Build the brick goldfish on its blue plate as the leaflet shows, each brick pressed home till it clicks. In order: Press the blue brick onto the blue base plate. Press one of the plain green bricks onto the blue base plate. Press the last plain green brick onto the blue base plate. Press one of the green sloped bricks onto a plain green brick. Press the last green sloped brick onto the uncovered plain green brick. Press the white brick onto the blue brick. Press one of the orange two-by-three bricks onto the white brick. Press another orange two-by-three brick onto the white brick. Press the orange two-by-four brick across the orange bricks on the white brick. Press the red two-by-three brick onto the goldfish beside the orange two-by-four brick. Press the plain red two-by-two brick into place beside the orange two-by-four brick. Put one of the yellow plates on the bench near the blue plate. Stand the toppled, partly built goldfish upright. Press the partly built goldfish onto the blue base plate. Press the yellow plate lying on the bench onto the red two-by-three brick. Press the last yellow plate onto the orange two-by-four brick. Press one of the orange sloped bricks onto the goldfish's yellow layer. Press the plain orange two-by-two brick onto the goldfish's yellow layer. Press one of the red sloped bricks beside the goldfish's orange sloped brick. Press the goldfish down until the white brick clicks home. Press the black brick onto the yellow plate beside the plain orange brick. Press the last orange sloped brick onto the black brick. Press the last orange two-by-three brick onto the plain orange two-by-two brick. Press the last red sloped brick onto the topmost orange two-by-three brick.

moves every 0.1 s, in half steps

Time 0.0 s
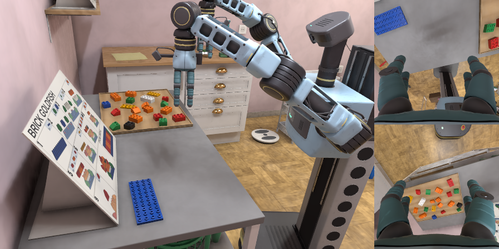C527 R518560532500600500502500400112t519434631i519566631m481566631r481434631e583538559 L500574442500600500498500600112t519566631i519434631m481434631r481566631e566554425

R502500500 L504500500
R502496500 L504496500e498500504
R502486500e496490498 L504488500e498490504
R504474500e496476498 L504474500e498478502
R504458500e498462498 L504460498e498462502
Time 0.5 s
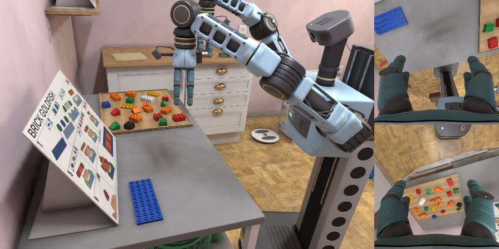C527 R518559532500600500502500400112t519434631i519566631m481566631r481434631e582536559 L500573442500600500498500600112t519566631i519434631m481434631r481566631e566553426

R504444500e496450496 L504444498e498454510
R504430500e494444490 L504432498e497446524
R502428498e492442490 L504430500e497444524
R502430498e494440492 L504430500e499442518
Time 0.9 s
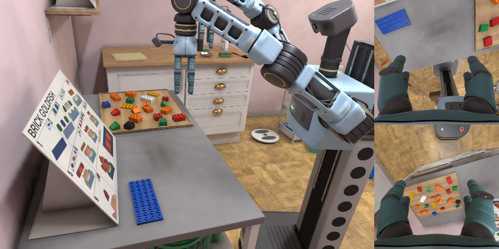C527 R518549532500600500502500400112t519434631i519566631m481566631r481434631e582528558 L500563442500600500498500600112t519566631i519434631m481434631r481566631e565545428

R502434498e496440496 L504434500e498440508
R502434498e496440496 L504434498e500440504
R504436500e496440498 L504436498e498440502
R504436500e496440498 L504436500e498440502
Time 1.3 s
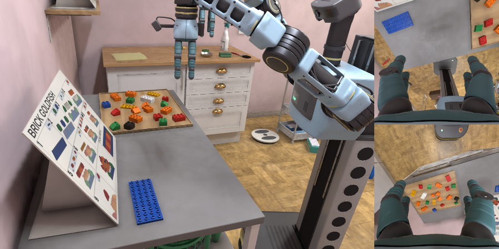C527 R518539532500600500502500400112t519434631i519566631m481566631r481434631e582518558 L500553442500600500498500600112t519566631i519434631m481434631r481566631e565535429

R504436500e496440496 L504436500e498440502
R502436500e496440496 L504438500e498440500
R502436500e496440496 L504438500e498440500
R502436500e496440496 L504436498e498440502
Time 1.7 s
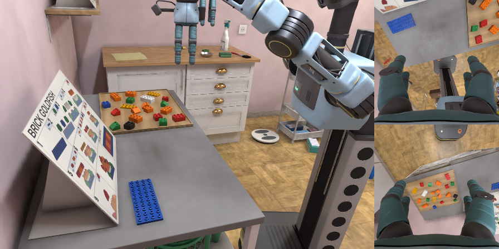C527 R518529532500600500502500400112t519434631i519566631m481566631r481434631e582508558 L500543442500600500498500600112t519566631i519434631m481434631r481566631e565525429

R504436498e496438498 L504436498e498440500
R504436498e498438498 L504436498e498440500
R504440500e498438500 L504440500e498440494
R502450500e500440506 L504450500e499440478
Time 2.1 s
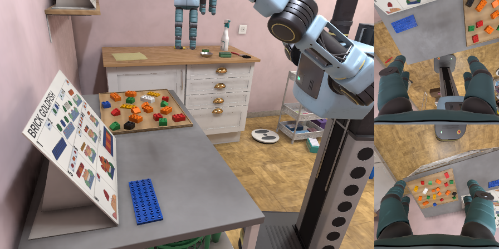C527 R518520532500600500502500400112t519434631i519566631m481566631r481434631e582498558 L499533442500600500498500600112t519566631i519434631m481434631r481566631e565515428

R502464500e500456504 L504464500e499454480
Le500474486
hold
hold
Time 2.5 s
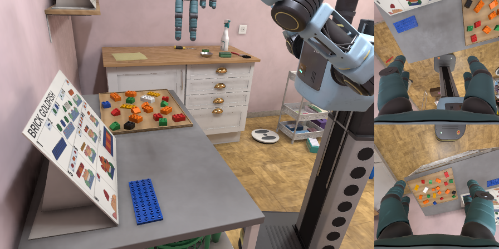C527 R518516532500600500502500400112t519434631i519566631m481566631r481434631e583492559 L499529442500600500498500600112t519566631i519434631m481434631r481566631e565509425

hold
L506498498
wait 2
B500500501
B502499506
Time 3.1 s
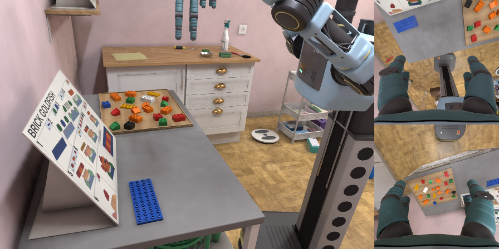C527 R518515532500600500502500400112t519434631i519566631m481566631r481434631e583492559 L500529442500600500498500600112t519566631i519434631m481434631r481566631e566509425

B504498515
B507496526
B510495537
B513494547
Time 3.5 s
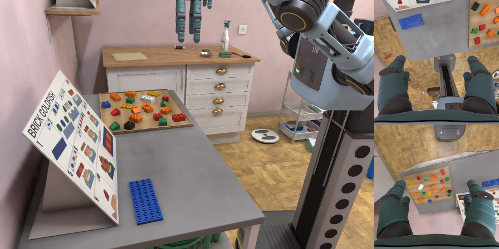C527 R511515523500600500511500401112t519434631i519566631m481566631r481434631e575492556 L501529432500600500490500599112t519566631i519434631m481434631r481566631e567509422

B516493556
L504500499 B518492563
R504498499 B520492570
B521491575
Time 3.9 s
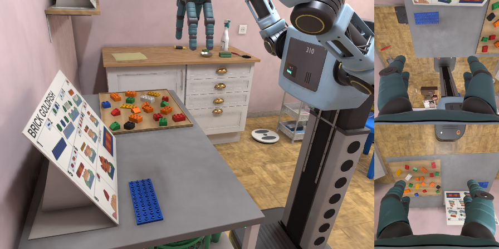C527 R499515502500600500529500404112t519434631i519566631m481566631r481434631e556492547 L505529410500600500471501596112t519566631i519434631m481434631r481566631e572509413

B522491580
B523490582
B524490583
B524490583
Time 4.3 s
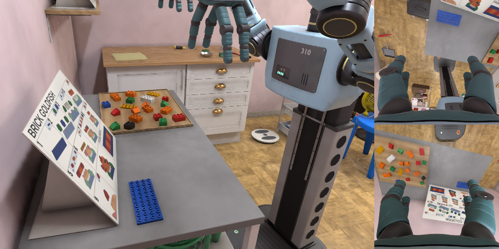C527 R489515471500600500551500414112t519434631i519566631m481566631r481434631e534492529 L517529384500600500449500586112t519566631i519434631m481434631r481566631e582509403

B523491582
B522491578
B521491573
B519492568
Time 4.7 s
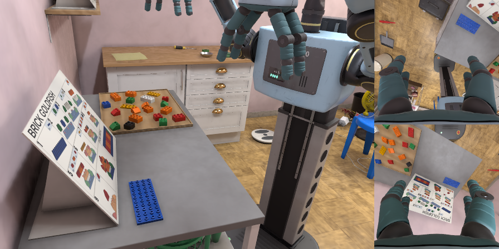C527 R487515442500600500569500427112t519434631i519566631m481566631r481434631e518492508 L533529363500600500432500573112t519566631i519434631m481434631r481566631e593509395

B517493561
B514494552
B512494543
B509495533
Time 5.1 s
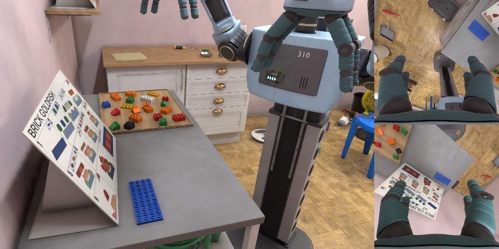C527 R489515423500600500578500438112t519434631i519566631m481566631r481434631e510492491 L547529351500600500422500562112t519566631i519434631m481434631r481566631e601509391

B506497523
B503499512
hold
hold
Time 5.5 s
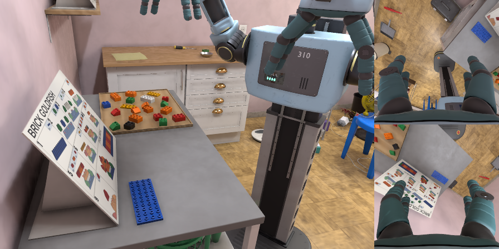C527 R490515419500600500580500440112t519434631i519566631m481566631r481434631e508492486 L550529349500600500420500560112t519566631i519434631m481434631r481566631e604509391

hold
hold
hold
hold
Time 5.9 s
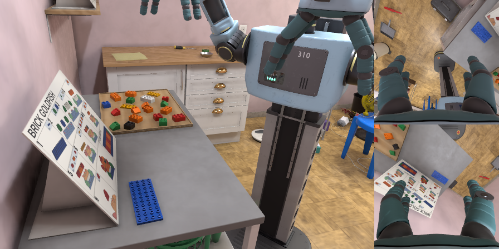C527 R490515419500600500580500440112t519434631i519566631m481566631r481434631e508492486 L550529349501600500420500560112t519566631i519434631m481434631r481566631e603509391

hold
hold
E491502
E467507
E433514
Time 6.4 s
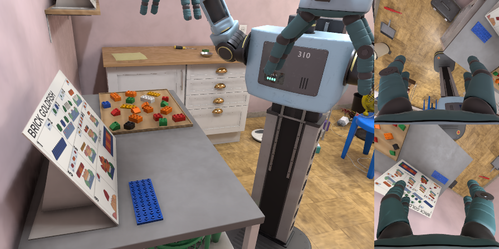C527 R490515419500600500580500440112t519434631i519566631m481566631r481434631e508492486 L550529349501600500420500560112t519566631i519434631m481434631r481566631e603509391

E399521
E375526
E364528
E369527
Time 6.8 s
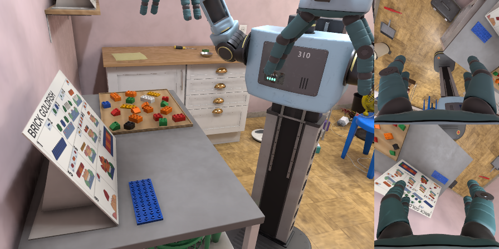C527 R490515419500600500580500440112t519434631i519566631m481566631r481434631e508492486 L550529349501600500420500560112t519566631i519434631m481434631r481566631e603509391

E389523
E422516
hold
hold
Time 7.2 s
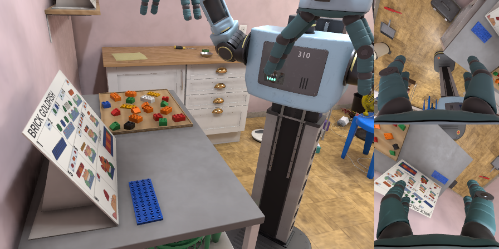C527 R490515419500600500580500440112t519434631i519566631m481566631r481434631e508492486 L550529349501600500420500560112t519566631i519434631m481434631r481566631e603509391

hold
hold
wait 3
R489514522498502500500t500512500i500488500m500488500r500512500e477508523
R473532543498504502500e450518552
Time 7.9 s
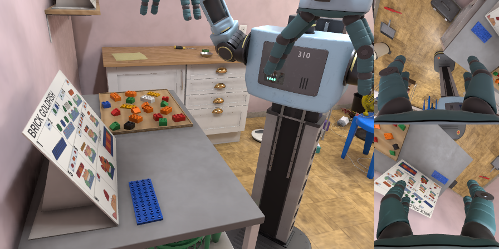C527 R490516419500600500580500440110t519437632i519563632m481563632r481437632e507492487 L550529349500600500420500560112t519566631i519434631m481434631r481566631e603509391

R450554576496506504500t500511500i500489500m500489500r500511500e425530594
R429574604494508504500t500510499i500490499m500490499r500510499e410550621
R416588621494510506500t500511500i500490500m500490500r500510500e404576637
R412596631492510506500t500511500i500489500m500489500r500511500e409596639
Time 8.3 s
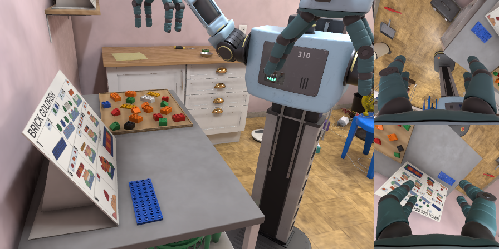C527 R480526432498600497578500437080t519453631i519549631m481549631r481451631e495499504 L550529349501600500420500560112t519566631i519434631m481434631r481566631e603509391

R410598633494510506500t500512500i500489500m500489500r500511500e420616634
R410600633494510506500t500511500i500489500m500489500r500511500e436630626
R410602635494512508500t500510500i500489500m500489500r500511500e452640617
R410602635494512508500t500505500i500495500m500495500r500505500e470646609
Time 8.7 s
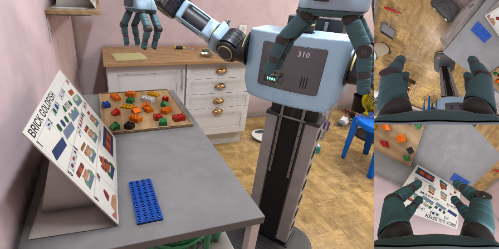C527 R465541452494600493574499433054t519466631i519536631m481536631r481464631e483518525 L549529349501600500420500560112t519566631i519434631m481434631r481566631e603509391

R410602635496512508500t500504500i500495500m500495500r500505500e487646598
R410602635496512508500t500503499i500496499m500496499r500504499
R410604635496512508500t500509498i500487497m500487497r500513497
R410604635496512508500t500503499i500495499m500495499r500505499
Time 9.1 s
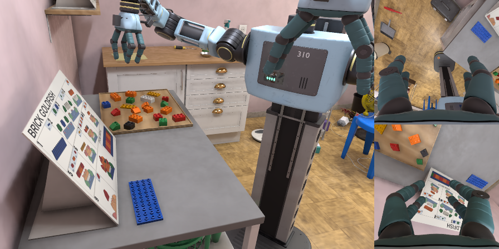C527 R451557473490599489570499429041t519472630i519530631m481530631r481470631e482540540 L549529349501600500420500560112t519566631i519434631m481434631r481566631e603509391

R410604635498512508500t500498501i500500501m500500501r500500501
R410606637498512508500i500504501m500504501r500496501
R410606637498512508500
R410606637498512508500
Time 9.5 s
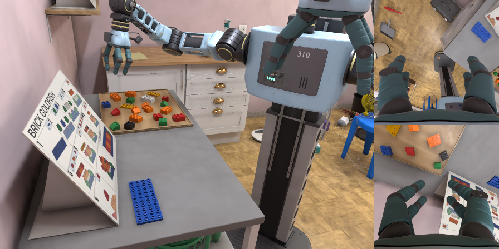C527 R436573493486598486566499425042t519471631i519529631m481529631r481471631e489557550 L549529349501600500420500560112t519566631i519434631m481434631r481566631e603509391

R410606637498512508500
R412608637498512510500
R412610637498512510500
R414610633498512510500
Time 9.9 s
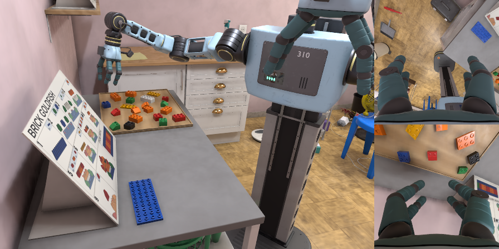C527 R422590513482597484561499421043t519470631i519530631m481530631r481470631e495564555 L549529349501600500420500560112t519566631i519434631m481434631r481566631e603509391

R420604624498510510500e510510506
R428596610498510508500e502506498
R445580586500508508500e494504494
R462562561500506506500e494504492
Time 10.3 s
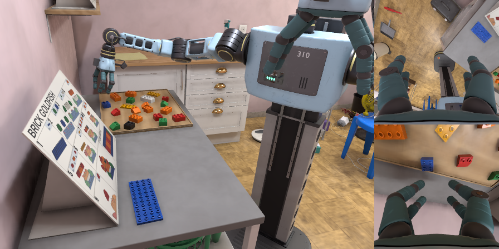C527 R410605530478596483557499418043t519470631i519530631m481530631r481470631e496566555 L549529349501600500420500560112t519566631i519434631m481434631r481566631e603509391

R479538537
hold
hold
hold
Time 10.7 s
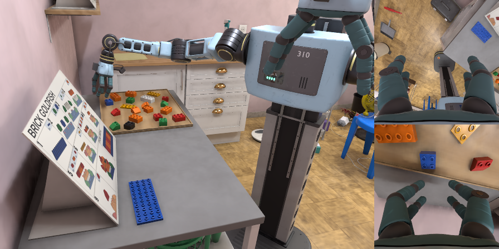C527 R407610535476596483556499417043t519470631i519530631m481530631r481470631e496566555 L549529349501600500420500560112t519566631i519434631m481434631r481566631e604509391

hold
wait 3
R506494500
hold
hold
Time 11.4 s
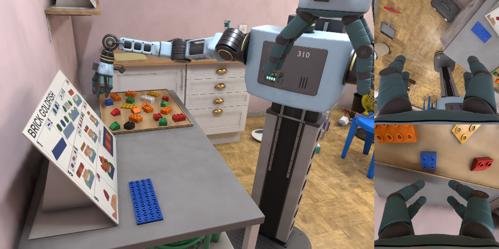C527 R407610535476596484556500417043t519470631i519530631m481530631r481470631e496566555 L549529349501600500420500560112t519566631i519434631m481434631r481566631e604509391

hold
hold
R513512526500506502500t500503500i500496500m500496500r500504500
R520526549500510502500t500507498i500491498m500491498r500509498
R520540551t500503500i500496500m500496500r500504500
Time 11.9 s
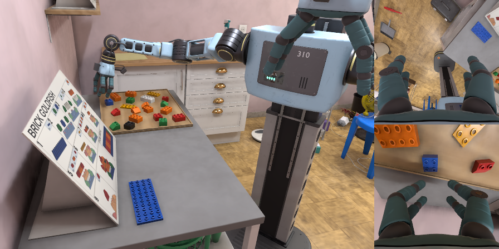C527 R408611538475596484554500416037t519473631i519527631m481527631r481473631e498567556 L549529349501600500420500560112t519566631i519434631m481434631r481566631e604509391

R515546534500506500500t500499500i500501500m500501500r500499500
R510546514i500504501m500504501r500496501
R504540504t500498500e502514496
R504528500
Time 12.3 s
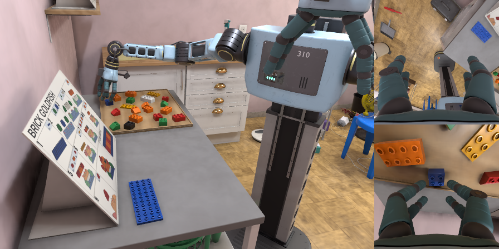C527 R410619542475596485552500415039t519473631i519527631m481527631r481473631e500569557 L549529349501600500420500560112t519566631i519434631m481434631r481566631e603509391

R502518500
hold
hold
R504500500
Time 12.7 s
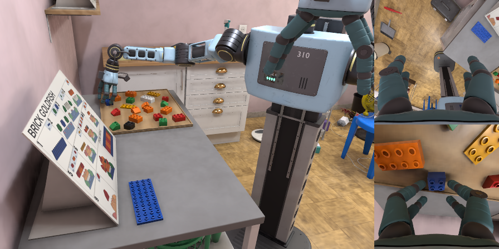C527 R410621542475596485552500415040t519472631i519528631m481528631r481472631e500571556 L550529349501600500420500560112t519566631i519434631m481434631r481566631e603510391

hold
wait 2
Rt500506500i500494500m500494500r500506500
Rt500512500i500488500m500488500r500512500
Rt500509500i500491500m500491500r500509500
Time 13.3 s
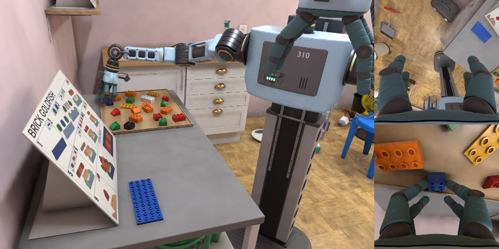C527 R410621542475596485552500415028t519479631i519523632m481521631r481479631e500571557 L549529349501600500420500560112t519566631i519434631m481434631r481566631e603510391

Rt500505499i500492498m500492498r500508498
Rt500511495i500480492m500484493r500516493
Rt500519491i500469485m500474487r500526487
Rt500520491i500469485m500478488r500522488
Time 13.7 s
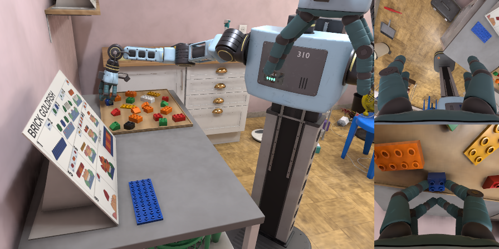C527 R410621542475596485552500415025t519480630i519521631m481506625r481494625e500571557 L549529349501600500420500560112t519566631i519434631m481434631r481566631e603510391

Rt500522491i500467484m500484492r500516492
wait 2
R506472494500498500500
R515446484500496500500
R542426449500486500500
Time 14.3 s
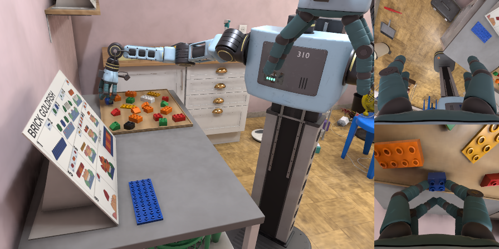C527 R410618541475596484553500415025t519480630i519521631m481505626r481495626e500570557 L549529349501600500420501560112t519566631i519434631m481434631r481566631e603510391

R571422410500474500500e527510517
R594432375500464500500e532518515
R607446355500458500500e528520511
R611462343500456498500e516514505
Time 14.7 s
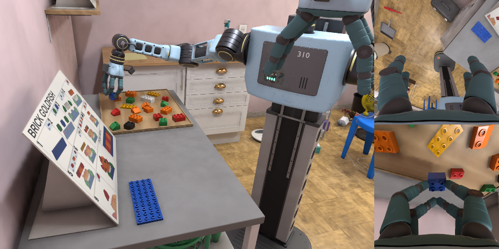C527 R421608525476595482565501424025t519480630i519521631m481505626r481495626e505572560 L550529349501600500420501560112t519566631i519434631m481434631r481566631e603509391

R613474336498454498500e504506500
R611482331498452498500e490498494
R610488329498452498500e474488487
R606492327498452498500e457476479
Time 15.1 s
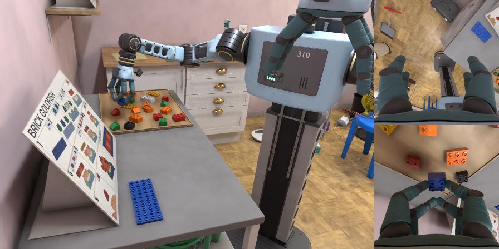C527 R438604500481596477581502441025t519480630i519521631m481505626r481495626e505573559 L549529349501600500420501560112t519566631i519434631m481434631r481566631e603509391

R602496325498452498500e439450472
R598498325498452498500e423416464
R596502323498452498500e410388445
R594506321498452496500e400380421
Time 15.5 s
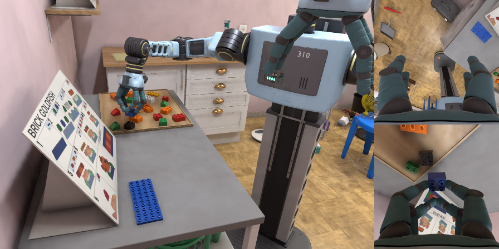C527 R452604473487596474593502463025t519480630i519521631m481505626r481495626e494562554 L549529349501600500420501560112t519566631i519434631m481434631r481566631e603509391

R590508317496452496500
R586512315496452496500
R582512315496452498500
R578514314498452498500
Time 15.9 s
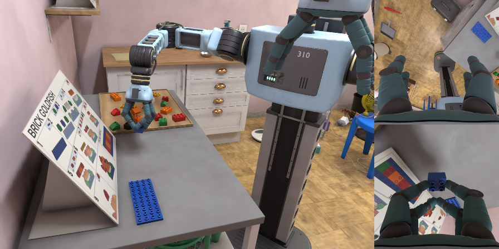C527 R464606445495596472599501487025t519480630i519521631m481505626r481495626e480545536 L549529349501600500420501560112t519566631i519434631m481434631r481566631e603509391

R572516314498452498500
R568520312496452498500
R564522314496454500500
R558524324496458500500
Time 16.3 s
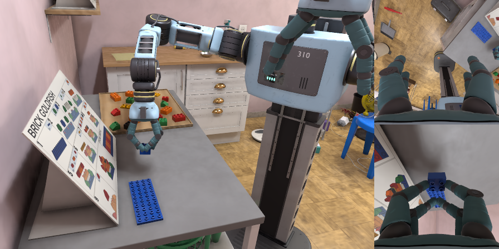C527 R474609417504596472599500512025t519480630i519521631m481505626r481495626e474538507 L549529349501600500420501560112t519566631i519434631m481434631r481566631e604509391

R549526341496462500500
R538526375496470500500
R529526411496478500500
R518518449
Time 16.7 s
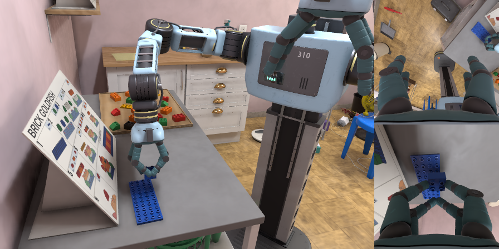C527 R480613395509596473596499529025t519480630i519521631m481505626r481495626e477540485 L549529349501600500420500560112t519566631i519434631m481434631r481566631e604509391

hold
hold
hold
Rt500520492i500466483m500485491r500515491
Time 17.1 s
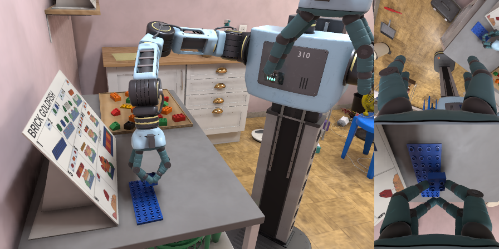C527 R481614392510596472595500532025t519480630i519521631m481505626r481495626e478541482 L550529349501600500420500560112t519566631i519434631m481434631r481566631e604509391

R502500500
R500498498
R493496482
R485494466500498498500
R483500457
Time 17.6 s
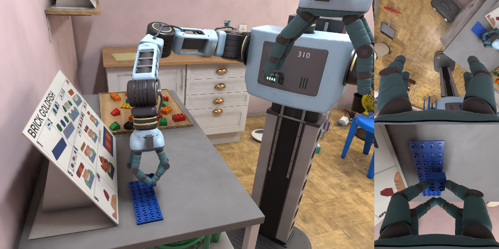C527 R480614390510596472595499532025t519480630i519521631m481505626r481495626e479542480 L550529349501600500420500560112t519566631i519434631m481434631r481566631e604509391

R485506460500498496500
R491508474
hold
hold
